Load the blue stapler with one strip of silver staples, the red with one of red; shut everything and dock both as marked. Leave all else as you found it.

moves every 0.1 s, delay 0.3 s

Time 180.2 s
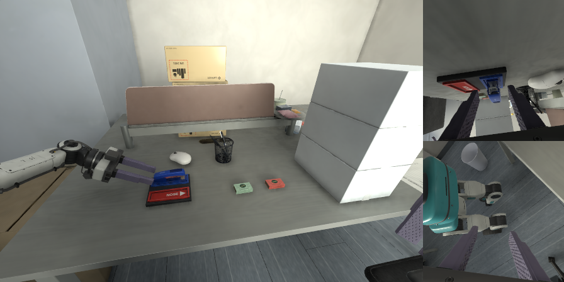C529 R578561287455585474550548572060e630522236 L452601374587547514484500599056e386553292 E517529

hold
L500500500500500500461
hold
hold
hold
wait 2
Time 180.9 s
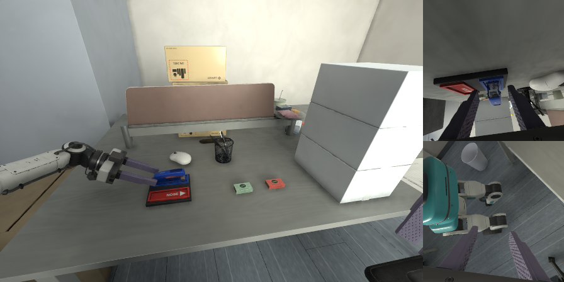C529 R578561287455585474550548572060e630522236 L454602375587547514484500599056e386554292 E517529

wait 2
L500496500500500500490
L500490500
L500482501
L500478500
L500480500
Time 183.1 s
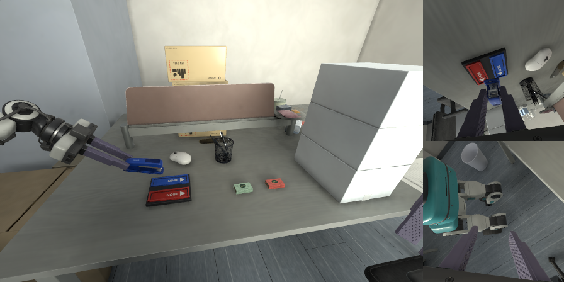C529 R578561287455585474550548572060e630522236 L437577361571568519492480598024e375542277 E517529

L457479465508508521500
L456479464507509521500
L456479464506509521500
L457479465506509521500e497500480
L457479465505509521500e498500480
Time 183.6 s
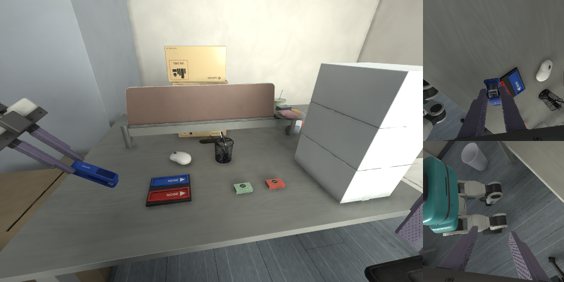C529 R578561287455585474550548572060e630522236 L413565341543587524517466592024e370538260 E517529

L456479464504510521500e499492474
L456479464503510522500e501481467
L456479464502510522500e504475458
L457479465502509522500e509471452
L457479466501509522500e514470448
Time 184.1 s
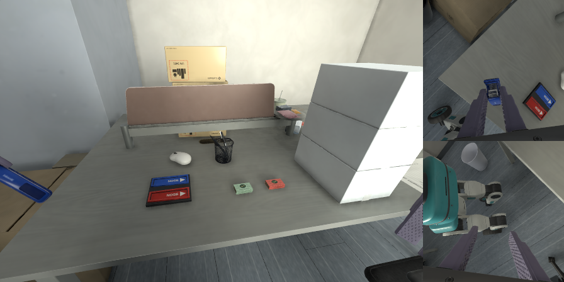C529 R578561287455585474550548572060e631522236 L389554322510595530545469584024e368537246 E517529

L460480467500509521500e519472450
L464481470500508519500e517484460
L472486478500505514500
L481491486500503509500
L491496493499502505500
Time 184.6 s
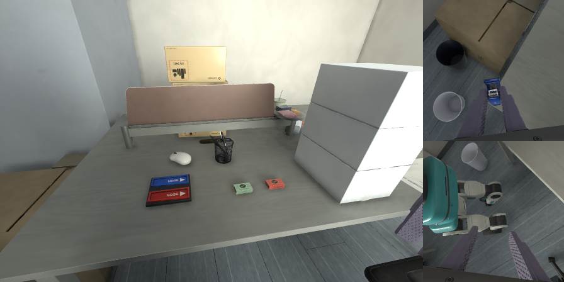C529 R578561287455585474550548572060e630522236 L366543303476592533567491573024e374522220 E517529

hold
L500500500
hold
hold
B508500500
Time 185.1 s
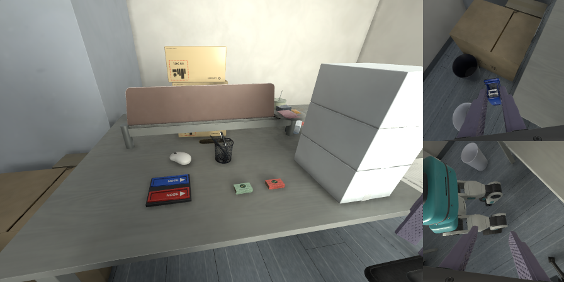C529 R578561287455585474550548572060e630522236 L359540298467588533571500570024e377521213 E517529

B520500500
B526500500
B520500500
B510500498
B506500491
L500499499501500500500 B511500479
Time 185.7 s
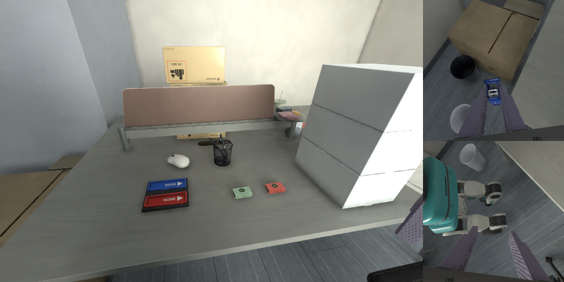C529 R578561287455585474550548572060e630522235 L359540298467588533571500570024e377521212 E517529

B519499466
R501501501 L501500502 B527499455
B533499446
R501500500 L501499501 B538498439
L501499501 B542497432
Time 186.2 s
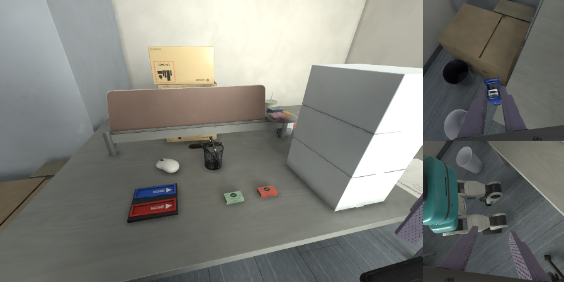C529 R578561287455586474550548572060e631523235 L359540298467588534571499570024e378522216 E517529

L501499501 B544497427
B546497423
R500500499 B547497422
L501499500 B546496423
B544496426
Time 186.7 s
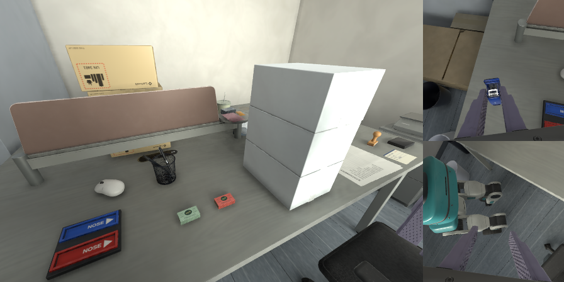C529 R578561287455586474550548572060e631523236 L359540298467588534571500570024e377521213 E517529

B542497431
B538498437
B533499445
B527499454
R500500500 B521499465
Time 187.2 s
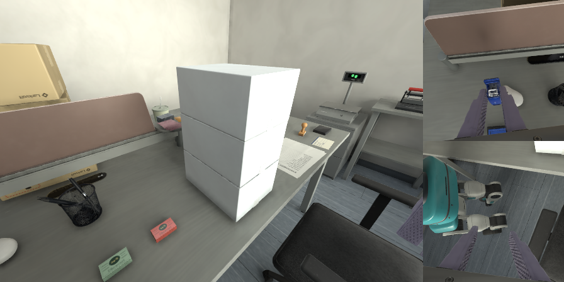C529 R578561287455585474550548572060e631523235 L359539298467588533571500570024e377521213 E517529

L499500498 B514499476
R499500500 B507500488
L499499497
hold
hold
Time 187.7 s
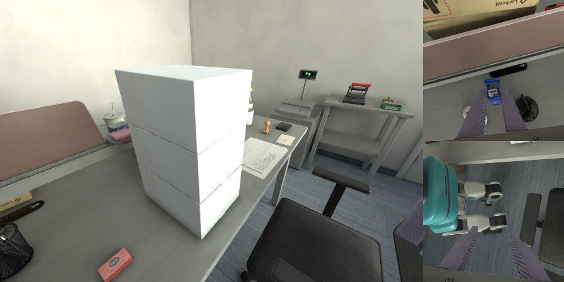C529 R578561287455585474550549572060e631523235 L359540298467588533571500570024e377521214 E517529

hold
hold
hold
B502500500
B505500500
B508500500
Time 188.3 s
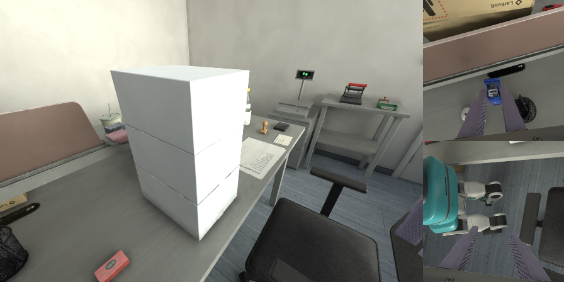C529 R578561287455585474550548572060e631523236 L359540298467588534571500570024e377521212 E517529

B509500500
B509500500
B509500500
B508500500
B507500500
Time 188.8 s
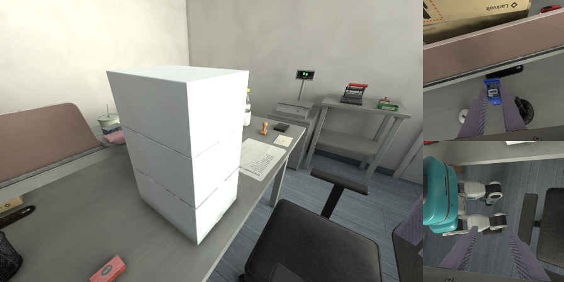C529 R578561287455585474550548572060e630523236 L359540298467588534571500570024e377521212 E517529

B505500500
hold
hold
hold
hold
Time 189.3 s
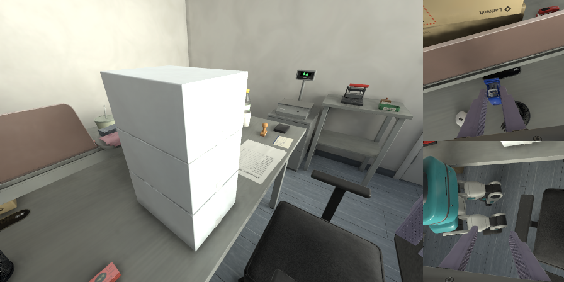C529 R578561287455585474550548572060e630523236 L359540298467588534571500570024e377521212 E517529

hold
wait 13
R499500493
R497500484
R493500470
R491500458
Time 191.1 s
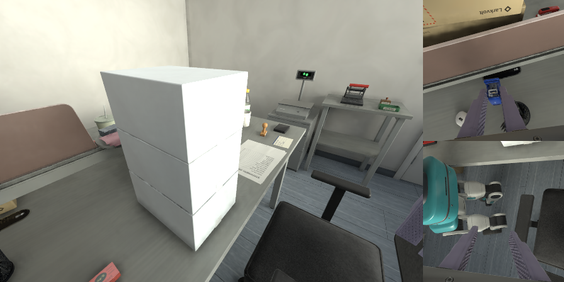C529 R578561287455585474550548572060e631523236 L359540298467588534571500570024e377521212 E517529

R490499452
R490499454
R492500465
R496500478
R498500489
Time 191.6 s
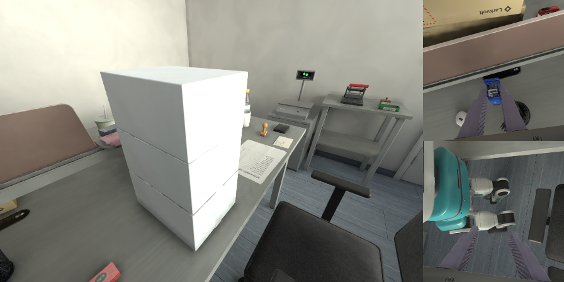C529 R574561267456586474551548572060e635525223 L359540298467588534571500570024e377521212 E517529

hold
hold
hold
L500499500
R500503500e499500499 Le500501501
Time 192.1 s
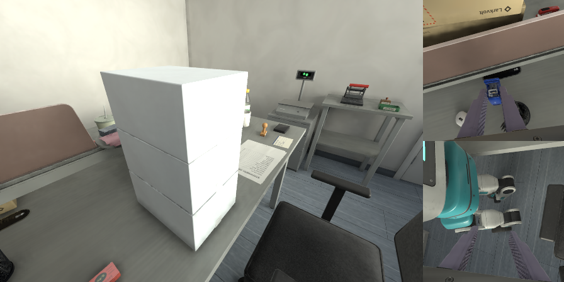C529 R572561259455586474550548572060e637528214 L359540298467588534571500570024e377521212 E517529

R500507500e499504499 L500499500e500503503
R500511500e500510500 Le500505504
R500514500e500514500 Le500506505
R500516500e500516500 Le501507506
R500518500e500518500 Le501508506
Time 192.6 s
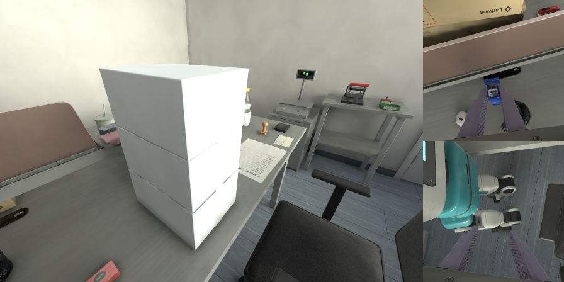C529 R572561259455586474550548572060e637527214 L359538298467588534571500570024e377520213 E517529

R500519500e500519500 Le502507506
R500519500e500520500 Le502507506
R500519500e500519500 Le503507506
R501518500e500519500 Le503507506
R500516500e500518500 Le503507505
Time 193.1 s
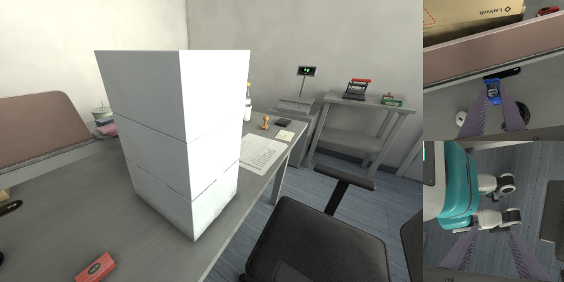C529 R572561259455585474550548572060e637527214 L359529298467588534571500570024e378516216 E517529

R500514500e500515500 Le503505504
R500511500e500511500 L500500500e503504503
R500508500e500507500 Le502503501
R500504500e500504500
hold
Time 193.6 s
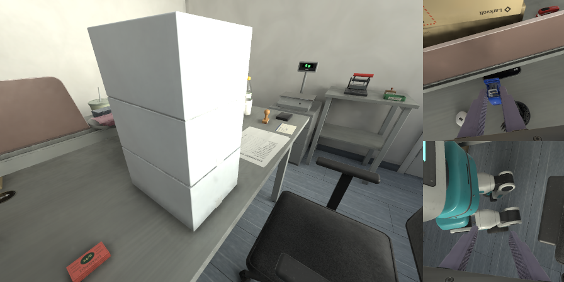C529 R572561259455585474550548572060e637527214 L359519298467588534571500570024e379509219 E517529

hold
hold
R500502500
R500506500e500505500 L500499500e501501502
R500511500e500511500 Le503503503
R500514500e500515500 Le504504504
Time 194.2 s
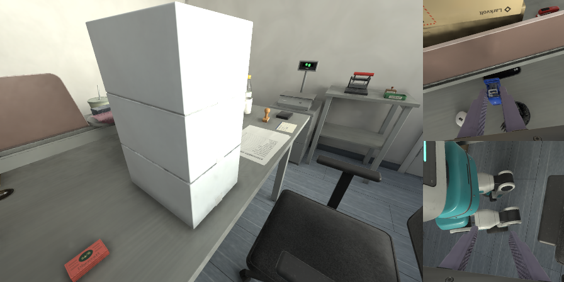C529 R572561259455585474550548572060e637527214 L359517298467588534571500570024e380508219 E517529

R500515500e500516500 Le505505504
R500515500e500516500 L500500500e505505504
R500513500e500514500 Le505504504
R500509500e500509500
R500505500
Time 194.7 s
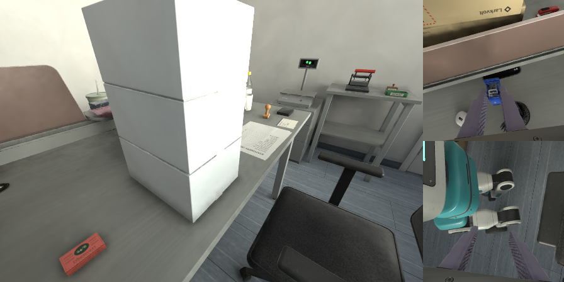C529 R572561259455585474550548572060e637526214 L359510298467588534571500570024e381503221 E517529

hold
hold
hold
R497496505503503499500
R492490511508507497500
R484483520515512495500
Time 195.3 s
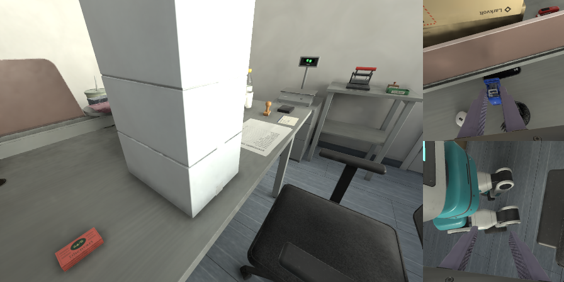C529 R572561259455585474550548572060e637527214 L359507298467588534571500570024e383501222 E517529

R478477528520517494500
R475472533523520495500
R473470535525521496500
R474471534526520499500
R476474531524518501500e494482498
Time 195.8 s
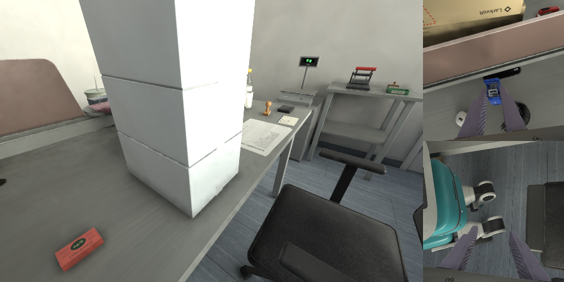C529 R567556266458591494562534571060e636523214 L359507298467588534571500570024e383501222 E517529

R482480523518513502500
R488487515512508502500
R495494507506504501500
hold
hold
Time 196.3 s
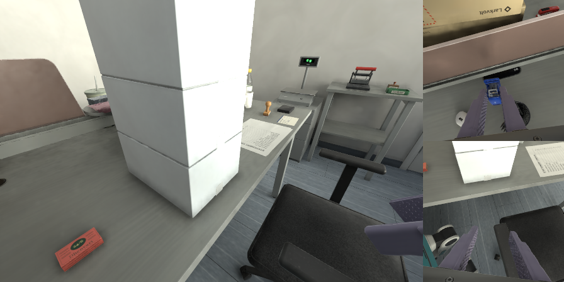C529 R553540284470582549587502550060e633513215 L359507298467588534571500570024e383501222 E517529

hold
hold
B501500500
B509500500
B522500500
B531500500
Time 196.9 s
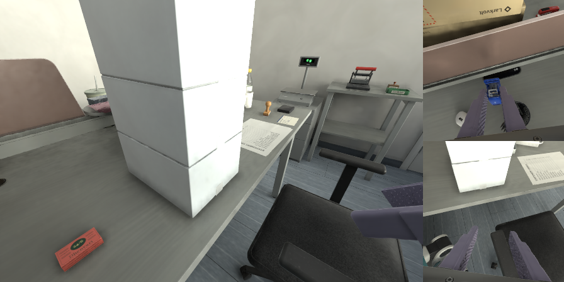C529 R551538286471579555588500547060e632512215 L359507298467588534571500570024e383501222 E517529

B528500500
R500500500 B515500499
B506500492
B505500477
L501500501 B511500460
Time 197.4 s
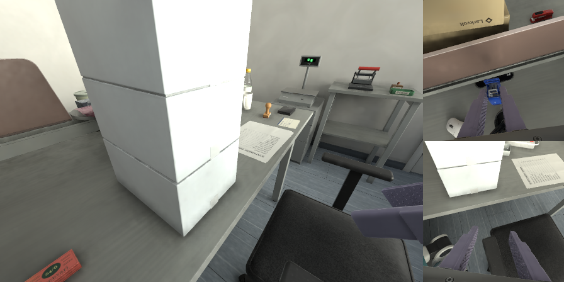C529 R551538286471579554588500547060e632512213 L359507298467588533571500570024e382501221 E517529

L502500502 B516499446
R501500500 L501500502 B519499438
L501499501 B520499435
B519499437
B517499445
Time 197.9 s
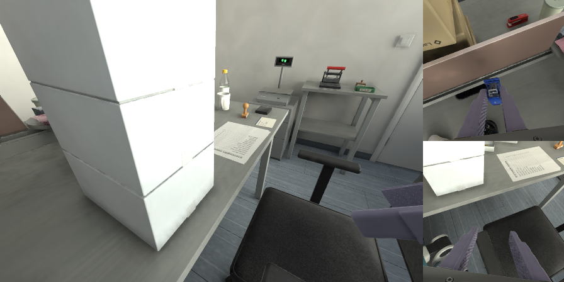C529 R551538286471579554588500547060e632512215 L359507298467588534571500570024e383501222 E517529

B513499457
B508500473
L499500498 B503500489
R499500500 L498500497
hold
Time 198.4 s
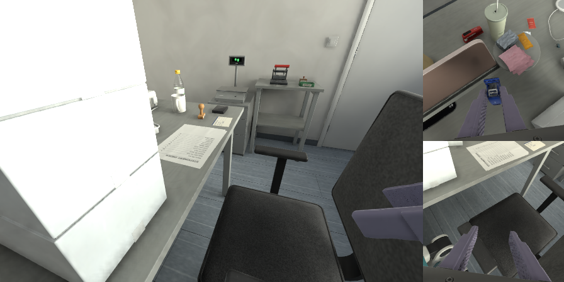C529 R552538285471579554588500547060e632512215 L359507298467588533571500570024e382501221 E517529

hold
hold
E502499
E519495
E548486
E583476
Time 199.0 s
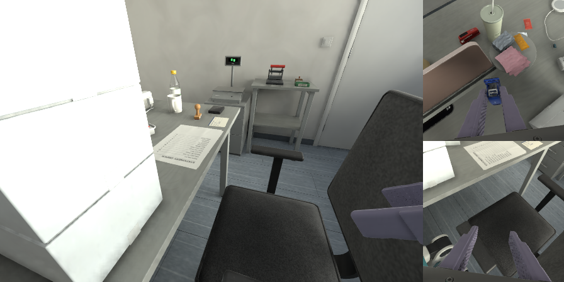C529 R551538286471579554588500547060e632512215 L359507298467588534571500570024e383501222 E517529

E613467
E631461
E635460
E623464
E598471
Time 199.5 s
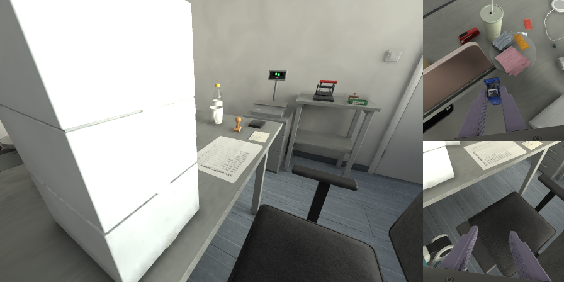C524 R565540269488579560598500519060e622513178 L384509336478588542589500547024e385503257 E534524

E563482
hold
hold
hold
hold
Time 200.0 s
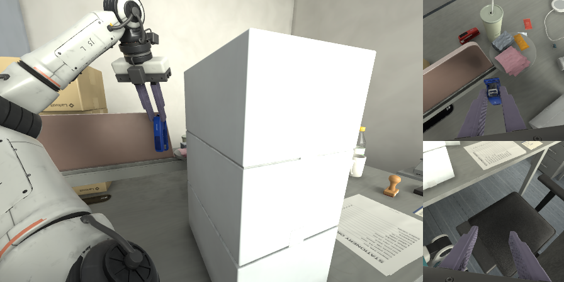C513 R577544227525579556591500459060e571517119 L467513385506588547599500487024e423506320 E569513

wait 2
L503497503501499500500
L507493507
L514488513502498500500
L519484518504496500500
L522481521505495501500
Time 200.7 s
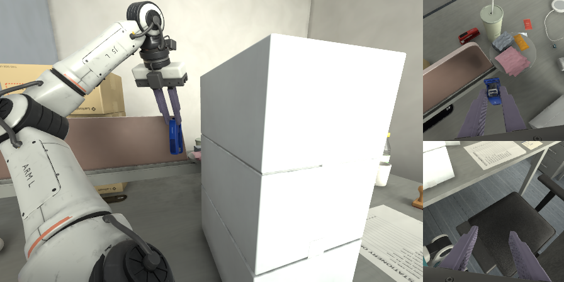C513 R577544223528579555589500455060e566517116 L475513387508588547599500484024e427506323 E572513

L523479522505496501500
L523479523505496500500
L523480523505496500500
L523480524505495500500
L522481525506495500500
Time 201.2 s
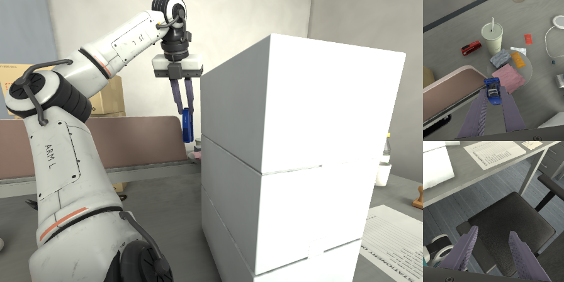C513 R577544223528579555589500455060e566517116 L485504397504585552599502490024e439496326 E572513

L518485528506494500500
L513490532506493501500
L505499535506493502500
L497507535507492502500
L489513532506492501500
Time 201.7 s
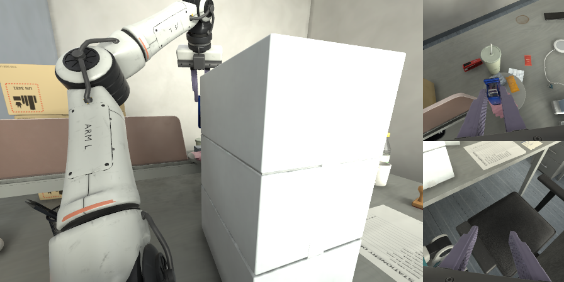C513 R577544223528579555589500455060e566517116 L496494411498581559600503500024e457487329 E572513

L485517529504493502500
L484519527504493502500
L483521527504493502500
L482520526504494502500
L482520526505494502500
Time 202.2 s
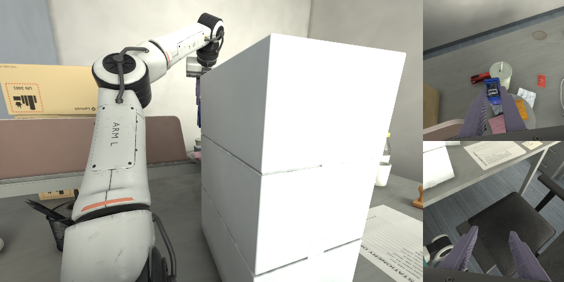C513 R577544223528579555589500455060e566517116 L494498428486574565599505515024e465489334 E572513

L483520526505494502500
L483520527505494502500
L483520527505494502500
L483519526505494502500
L483519526505494502500
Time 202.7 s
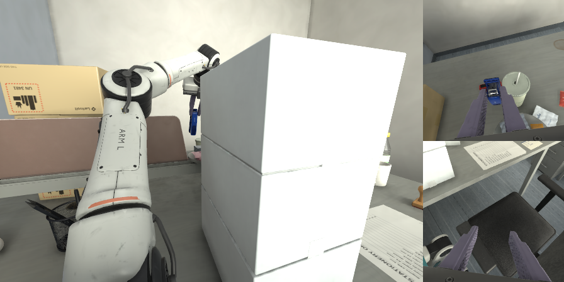C513 R577544223528579555590500455060e566517116 L485510443475568569596507527024e463494339 E572513

L482520527505494501500
L483520527506494501500
L483519526506494502500
L484518525505494502500
L485517523505495502500
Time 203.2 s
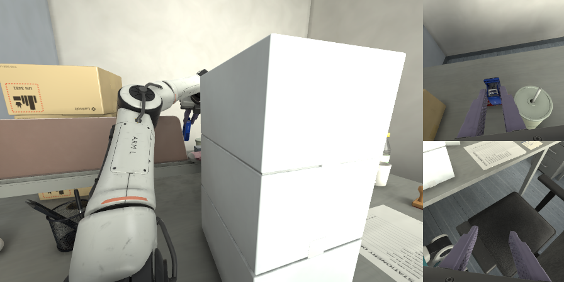C513 R577544223528579555590500455060e566517116 L476520456466562571592507538024e466501346 E572513

L489513518504497501500
L493507511503498501500
L497502505
L500500501501500500500
hold
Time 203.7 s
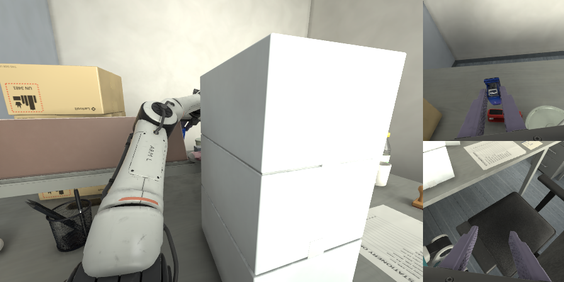C513 R577544223528579555589500455060e566517116 L467531470457554572587506548024e472509352 E572513

L500499500
hold
L500501500
L500503501501499499500
L499507502502497496500
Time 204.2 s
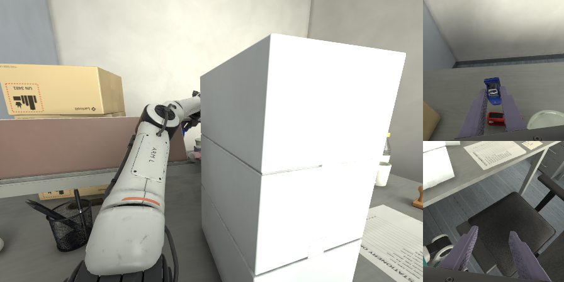C513 R577544223528579555589500455060e566517116 L466532472456553573587505549024e472510353 E572513

L497513505504494492500
L496519507505492490500
L495523508506491489500
L494523508506491488500
L495521507505493490500
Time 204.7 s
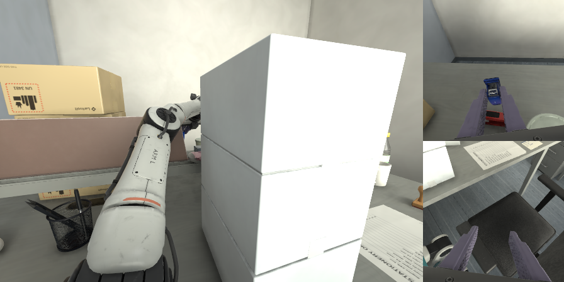C513 R577544223528579555590500455060e566517116 L465536473456554572584496554024e473512354 E572513

L497520506504495493500
L498518505503496495500
L498516504
L499513503
L499512503
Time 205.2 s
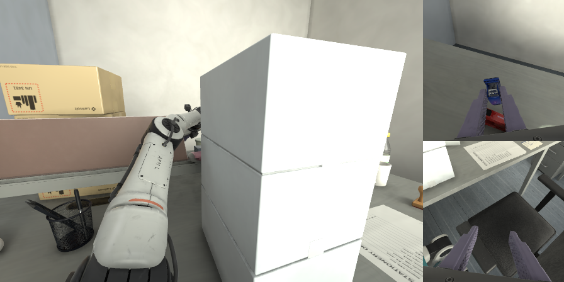C513 R577544223528579555590500455060e566517116 L463548477456555571574476564024e474519357 E572513

L499510502500500500500
L500508502
hold
L500501501501500500500
hold
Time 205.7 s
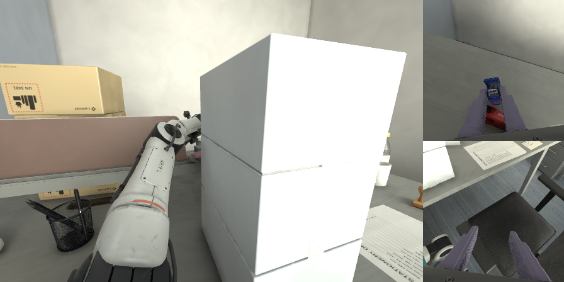C513 R577544223528579555589500455060e566517116 L462555479456556571572475564024e474522358 E572513

hold
L500500499500499499500
L500500498
L500501497500498498500
L500502495500496497500
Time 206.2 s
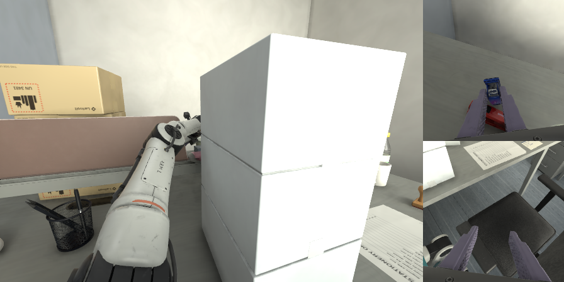C513 R577544223528579555589500455060e566517116 L462556479457555571572474564024e474523358 E572513

L500502494499495496500
L500503494499496496500
L500502496499497497500
L499501497500498498500
L500500498500499499500
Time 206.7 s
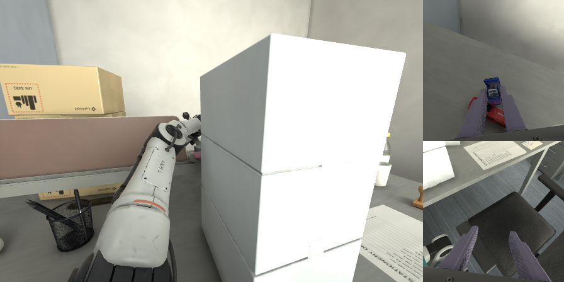C513 R577544223528579555589500455060e566517116 L462558477455559568566471569024e475522358 E572513

hold
hold
hold
L500500499500500499500
L499500498499499499500
